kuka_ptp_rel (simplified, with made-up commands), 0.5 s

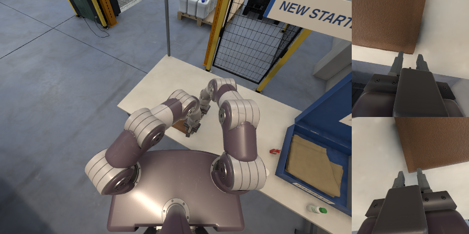R joints -1 66 36 52 6 28 -152, 496 -170 861, -4 5 -100, 53 85 2, 36. L joints -44 68 27 65 -8 22 18, 374 -96 859, 1 5 -100, -54 -84 -5, 38. Torso joints 893. Base. Head 0 62. Camera 8 -2 1749, 47 0 -88, 0 -100 0

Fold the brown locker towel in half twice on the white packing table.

R: PTP_REL {A1 1.48, A2 1.29, A3 3.03, A4 -1.73, A5 9.42, A6 -5.69, A7 -11.06}
L: PTP_REL {A1 -2.32, A2 4.14, A3 0.24, A4 -4.88, A5 -9.63, A6 1.19, A7 11.98}
L: GRIP(34.7)
